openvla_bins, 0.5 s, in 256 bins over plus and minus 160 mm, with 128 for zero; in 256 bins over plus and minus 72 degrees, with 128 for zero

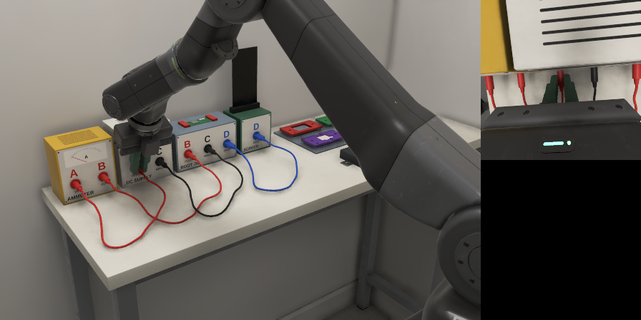R -219 15 1127, -22 70 68, 82 -24 52, 10. Camera 535, 0 -91 -42

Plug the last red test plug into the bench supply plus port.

128 127 129 128 128 128 0
